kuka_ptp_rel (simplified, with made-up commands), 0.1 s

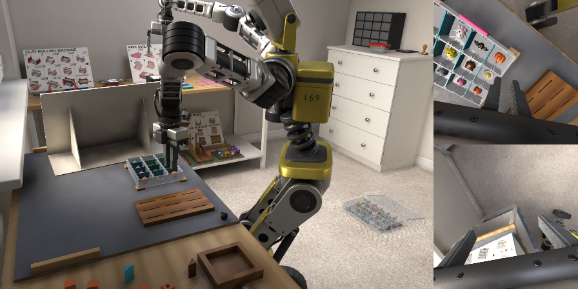R joints 125 29 -125 46 -59 92 74, 586 -317 333, 15 0 -99, -88 -45 -13, 110. L joints -46 130 28 131 94 -55 -53, 330 247 81, 2 3 -100, -88 47 0, 18. Torso joints 377. Base. Camera -73 1189 551, 24 -90 -37, -96 -27 1

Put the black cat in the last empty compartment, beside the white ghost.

L: PTP_REL {A1 2.87, A2 -2.36, A3 -2.59, A4 -0.26, A5 0.24, A6 -1.78, A7 6.32}
L: GRIP(23.2)
